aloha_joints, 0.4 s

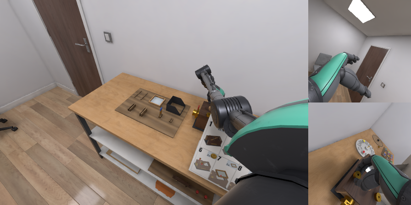R joints 46 33 10 36 -22 -98 101, 413 -647 148, -1 1 -100, -71 -70 1, 17, tips 15 30 124, 24 63 125, 6 61 124, -10 43 56, -22 41 51. L joints 21 43 54 115 82 -73 47, 381 459 682, 69 -71 -15, -69 -58 -44, 96, tips 15 12 123, 21 -106 124, 4 -106 125, -13 -107 122, -28 -104 102. Torso joints 420. Base. Head -30 41. Camera 76 -42 668, 65 -37 -66, -50 -87 0
[0.373, 0.758, 0.938, 2.010, 1.424, -1.282, 0.820, 1.00, 0.015, 0.012, 0.123, 0.021, -0.106, 0.124, 0.004, -0.106, 0.125, -0.013, -0.107, 0.122, -0.028, -0.104, 0.102, 0.805, 0.577, 0.178, 0.623, -0.384, -1.703, 1.765, 0.18, 0.015, 0.030, 0.124, 0.024, 0.063, 0.125, 0.006, 0.061, 0.124, -0.010, 0.043, 0.056, -0.022, 0.041, 0.051, 0.420, 0.000, 0.000, 0.000, -0.520, 0.717]

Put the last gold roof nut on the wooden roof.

[0.373, 0.759, 0.938, 2.012, 1.423, -1.282, 0.822, 1.00, 0.015, 0.012, 0.123, 0.021, -0.106, 0.124, 0.004, -0.106, 0.125, -0.013, -0.107, 0.122, -0.028, -0.104, 0.102, 0.627, 0.581, 0.201, 0.871, -0.321, -1.683, 1.586, 0.15, 0.015, 0.030, 0.124, 0.024, 0.064, 0.125, 0.006, 0.061, 0.124, -0.011, 0.042, 0.056, -0.022, 0.041, 0.051, 0.420, 0.000, 0.000, 0.000, -0.517, 0.715]
